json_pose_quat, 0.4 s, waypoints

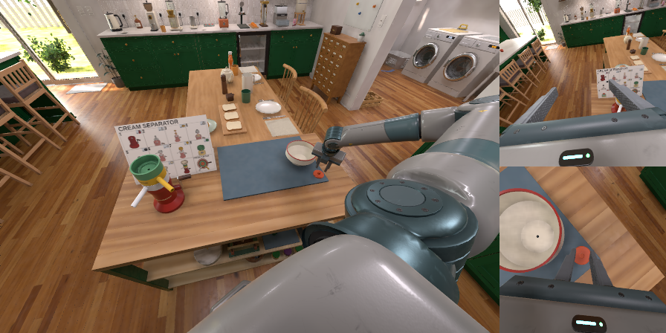R 361 -687 70, 10 -30 -95, -95 -31 0, 34. L 562 321 616, 85 -23 -47, -28 -96 -3, 128. Base. Head -36 48. Camera 117 -47 717, 54 -39 -75, -59 -81 0
{"right": {"position": [0.361, -0.687, 0.070], "rotation": [0.094, 0.800, -0.578, 0.130], "gripper": 0.034}, "left": {"position": [0.562, 0.321, 0.616], "rotation": [0.059, 0.848, -0.127, 0.512], "gripper": 0.128}, "base": [0.000, 0.000, 0.000], "head": [-0.627, 0.839]}

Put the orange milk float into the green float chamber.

{"right": {"position": [0.361, -0.684, 0.038]}, "left": {"rotation": [0.060, 0.847, -0.126, 0.512]}, "head": [-0.625, 0.838]}
